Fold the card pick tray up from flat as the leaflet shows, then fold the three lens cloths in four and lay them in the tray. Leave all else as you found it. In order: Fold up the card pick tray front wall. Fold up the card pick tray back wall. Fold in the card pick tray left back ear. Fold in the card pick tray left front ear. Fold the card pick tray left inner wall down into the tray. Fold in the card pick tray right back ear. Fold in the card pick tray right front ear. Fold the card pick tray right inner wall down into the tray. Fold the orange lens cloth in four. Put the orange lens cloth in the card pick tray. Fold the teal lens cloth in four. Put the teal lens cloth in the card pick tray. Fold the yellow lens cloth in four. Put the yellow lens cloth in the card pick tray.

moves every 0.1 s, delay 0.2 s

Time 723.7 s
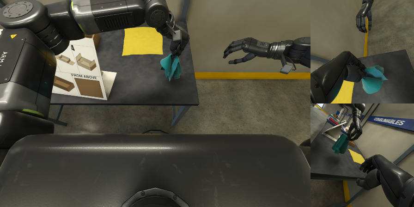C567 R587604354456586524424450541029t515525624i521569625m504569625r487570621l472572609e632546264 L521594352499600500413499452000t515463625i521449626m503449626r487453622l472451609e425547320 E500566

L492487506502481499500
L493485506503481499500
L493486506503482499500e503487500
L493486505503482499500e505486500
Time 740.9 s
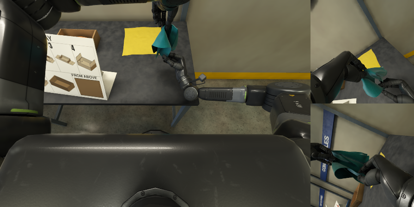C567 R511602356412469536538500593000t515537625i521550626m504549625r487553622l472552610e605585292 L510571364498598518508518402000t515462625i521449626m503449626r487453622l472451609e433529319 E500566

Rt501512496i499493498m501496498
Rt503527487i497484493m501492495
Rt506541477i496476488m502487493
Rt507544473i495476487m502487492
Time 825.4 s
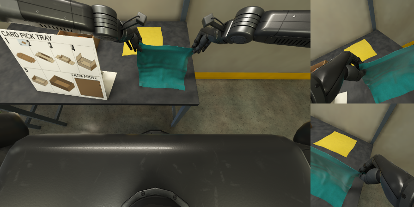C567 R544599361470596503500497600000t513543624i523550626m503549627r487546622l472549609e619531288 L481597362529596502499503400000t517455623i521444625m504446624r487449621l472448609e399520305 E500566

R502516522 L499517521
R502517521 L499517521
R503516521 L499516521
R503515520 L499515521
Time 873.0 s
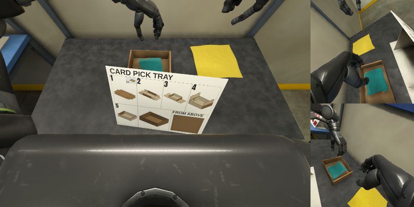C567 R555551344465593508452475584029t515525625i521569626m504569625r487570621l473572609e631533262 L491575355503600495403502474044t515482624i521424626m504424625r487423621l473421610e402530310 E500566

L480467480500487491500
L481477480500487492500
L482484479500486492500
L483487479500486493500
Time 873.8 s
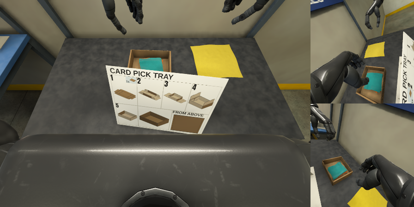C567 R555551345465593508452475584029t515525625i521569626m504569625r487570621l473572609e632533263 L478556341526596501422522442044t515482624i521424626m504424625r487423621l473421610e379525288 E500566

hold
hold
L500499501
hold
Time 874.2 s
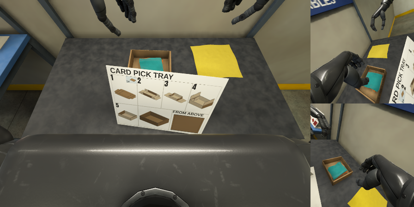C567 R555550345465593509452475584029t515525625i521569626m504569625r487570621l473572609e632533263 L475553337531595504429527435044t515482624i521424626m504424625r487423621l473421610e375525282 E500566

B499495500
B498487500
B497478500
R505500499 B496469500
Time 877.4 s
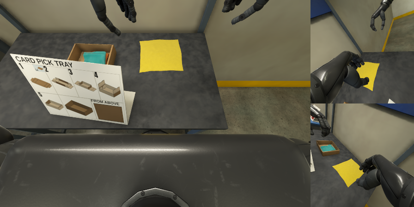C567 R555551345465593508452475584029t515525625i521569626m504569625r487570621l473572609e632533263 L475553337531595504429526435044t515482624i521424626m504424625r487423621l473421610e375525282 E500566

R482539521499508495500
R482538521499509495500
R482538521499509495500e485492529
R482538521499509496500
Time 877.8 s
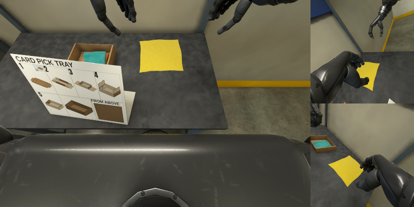C567 R549563352471595509459479589046t515517625i521577626m504577625r487578622l473580609e629532270 L475553337531595504429526435044t515482624i521424626m504424625r487423621l473421610e375525281 E500566

R482538521499508496500
R483538521499508495500
R482538521499508495500t500498500i500502500m500502500r500502500l499502500
R478538521499508495500t500494500i500506500m500506500r500506500l499506500
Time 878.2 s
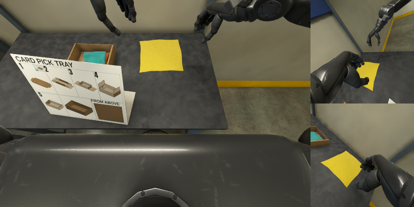C567 R543578360478597510468483593047t515516625i521578626m504578625r487579621l473581609e623530282 L475553337531595504429526435044t515482624i521424626m504424625r487423621l473421610e375525281 E500566

R473539520498508496500t500494500e466508540
R470539520498507496500l500503500e463508539
R470539521498507495500e460513538
R470539521497507495500e459516536
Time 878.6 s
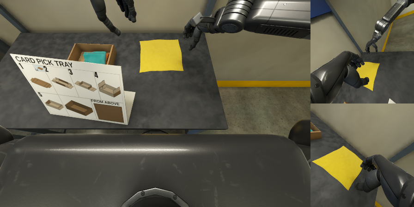C567 R535594368485598510477487596057t515511625i521583626m504583625r487584622l472586609e612533296 L475553337531595504429526435044t515482624i521424626m504424625r487423621l473421610e375525281 E500566

R471538520497507495500
R471539520497507496500
R471539519498507496500
R473537518497506496500
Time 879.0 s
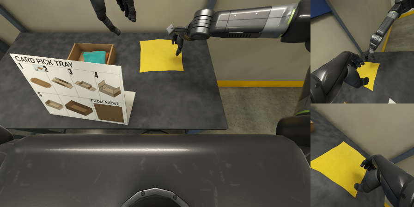C567 R524609376492599507485492599059t515510625i521584626m504584625r487585621l472587609e596538310 L475553337531595504429526435044t515482624i521424626m504424625r487423621l473421610e375525281 E500566

R476534516497504496500e457520516
R477533515496504497500e458518512
R479531513497503497500
R486525508
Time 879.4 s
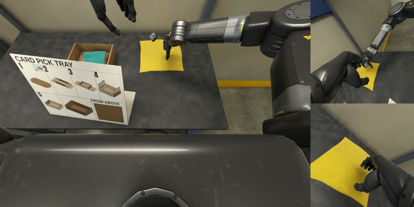C567 R513624383498600502493498600059t515510625i521584626m504584625r487585621l472587609e579547318 L475553337531595504429526435044t515482624i521424626m504424625r487423621l473421610e375525281 E500566

R493517504
R499512501
R500511500
R500506500
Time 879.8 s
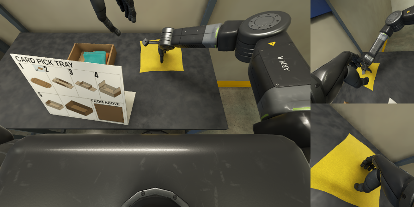C567 R507635387501600499495501600059t515510625i521584626m504584625r487585621l472587609e568554320 L475553337531595504429526435044t515482624i521424626m504424625r487423621l473421610e376525281 E500566

hold
R500499499
hold
hold
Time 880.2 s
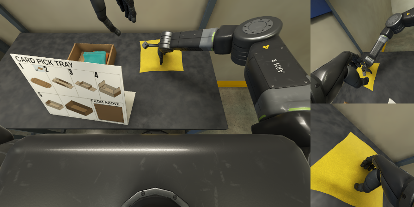C567 R507638388501600499495501600059t515510625i521584626m504584625r487585621l472587609e567556321 L475553337531595504429526435044t515482624i521424626m504424625r487423621l473421610e375525281 E500566

hold
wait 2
R502499499
hold
R502499500
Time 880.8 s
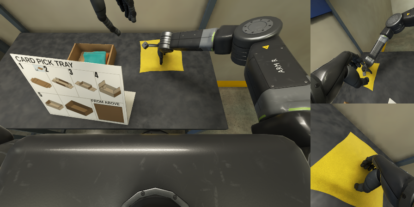C567 R507638387500600499495501600059t515510625i521584626m504584625r487585621l472587609e567556320 L475553337531595504429526435044t515482624i521424626m504424625r487423621l473421610e375525281 E500566

hold
hold
hold
hold
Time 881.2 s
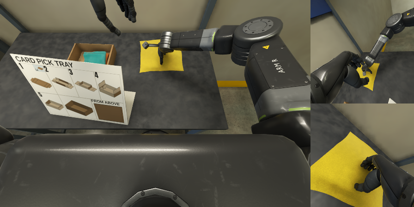C567 R507638388500600499495501600059t515510625i521584626m504584625r487585621l472587609e567556320 L475553337531595504429526435044t515482624i521424626m504424625r487423621l473421610e375525281 E500566

R501499498
R501501498501500500500
R501502499
R501503499
R501502500
R501502499
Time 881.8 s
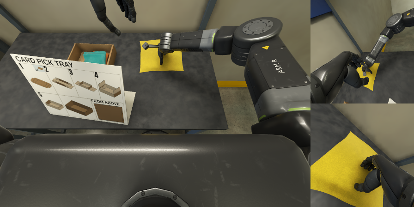C567 R507639387501600500495500600059t515510625i521584626m504584625r487585621l472587609e567557320 L475553337531595504429526435044t515482624i521424626m504424625r487423621l473421610e375525281 E500566

R501502499
hold
R501501499
hold
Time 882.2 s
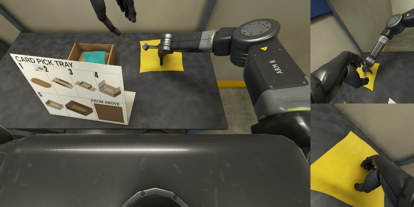C567 R507640388501600500495500600059t515510625i521584626m504584625r487585621l472587609e567557320 L475553337531595504429526435044t515482624i521424626m504424625r487423621l473421610e375525281 E500566

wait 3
R501500499
R501501499
hold
R501502499
hold
Rt500499499m500501500
hold
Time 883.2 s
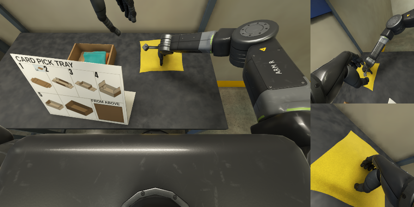C567 R507640388501600500495500600060t515509625i521584626m504584625r487585621l472587609e566558321 L475553337531595504429526435044t515482624i521424626m504424625r487423621l473421610e375525281 E500566

Ri499500499
hold
Ri499501500
Rt500500501
Rt500501501i500500501
Ri501500500m500502501
hold
B498499500
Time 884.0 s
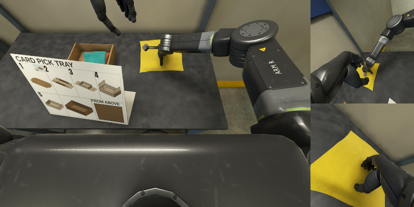C567 R507640388501600500495500600060t515509624i520584625m504584625r487585621l472587609e566558321 L475553337531595504429526435044t515482624i521424626m504424625r487423621l473421610e376525281 E500566

B496498500
B495497500
B494497500
B492497500
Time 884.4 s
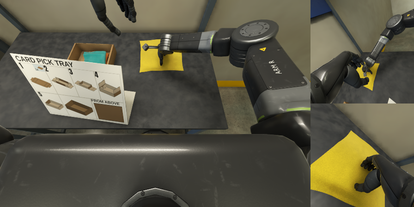C567 R507640388501600500495500600060t515510624i521584625m504585625r487585621l472587609e567558320 L475554337531595504429526435044t515482624i521424626m504424625r487423621l473421610e376525281 E500566

Rm500499500 B491496500
Rt500498500 B490495500
B488495500
Rm500498500 B487494500
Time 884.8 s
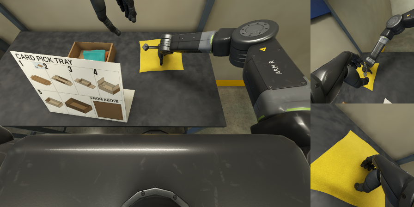C567 R507640388501600500495500600059t515511624i521584625m504586625r487585621l472587609e567558320 L476553337531595504429526435044t515482624i521424626m504424625r487423621l473421610e376525281 E500566

Rt500498500 B487494500
Rt500498500 B487493500
Rt500498500 B486493500
Rt500498500 B485493500
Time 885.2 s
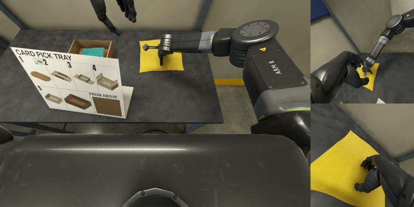C567 R507640388500600500495500600059t515510624i521584625m504585625r487585621l472587609e567558321 L476553337531595504429526435044t515482624i521424626m504424625r487423621l473421610e376525281 E500566

B484493500
B484493500
B484493500
B485493500
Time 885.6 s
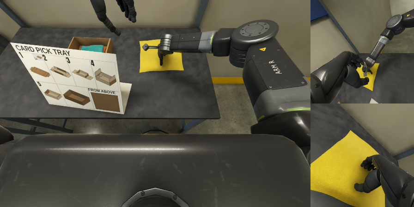C567 R507640388500600500495500600060t515509624i521584625m504584625r487585621l472587609e566558320 L475553337531595504429526435044t515482624i521424626m504424625r487423621l473421610e376525281 E500566

B485493500
B485493500
B485493500
B487493500
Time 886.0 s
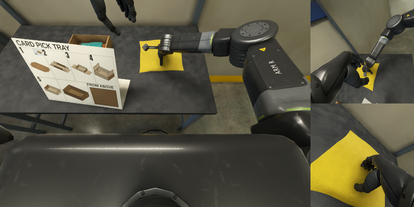C567 R507640388500600500495500600060t515509624i521584625m504584625r487585621l472587609e566558321 L475553337531595504429526435044t515482624i521424626m504424625r487423621l473421610e375525281 E500566

B487494500
Rm499500501 B488495500
B489495500
B490495500
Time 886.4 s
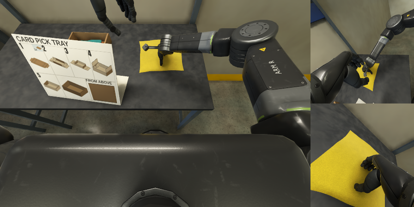C567 R507640388500600500495500600060t515509624i521584625m504584625r487585621l472587609e566558321 L475553337531595504429526435044t515482624i521424626m504424625r487423621l473421610e375525281 E500566

B491496500
B493497500
Rt499499500m501500500 B494497500
B495498500
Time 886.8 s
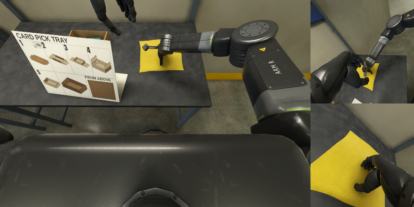C567 R507640388501600501495499600060t515509624i521584625m503584626r487585621l472587609e566558321 L475553337531595504429526435044t515482624i521424626m504424625r487423621l473421610e375525281 E500566

B497498500
hold
hold
hold
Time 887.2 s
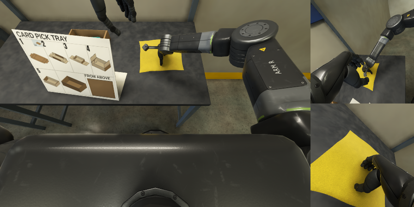C567 R507640388501600501495499600060t515509624i521584625m504585626r487585621l472587609e566558321 L475553337531595504429526435044t515482624i521424626m504424625r487423621l473421610e376525282 E500566

hold
Rt500501500
hold
hold
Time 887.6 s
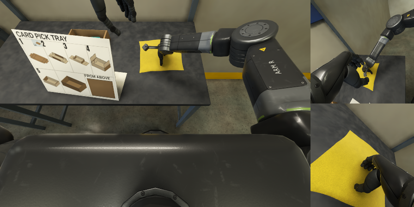C567 R507640388501600501495499600061t515509624i521584625m504584625r487585621l472587609e566558321 L475553337531595504429526435044t515482624i521424626m504424625r487423621l473421610e376525281 E500566

R501499499
Rm499500500 B499498500
B497496500
B496495500
B495493499
B493491499
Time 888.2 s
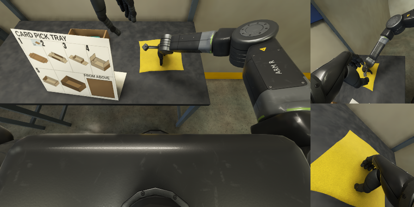C567 R507640388501600500495500600060t515509624i521584625m504584625r487585621l472587609e566558320 L476553337531595504429526435044t515482624i521424626m504424625r487423621l473421610e376525281 E500566

B492490500
Rm501500500 B492489500
B491488500
B491488499
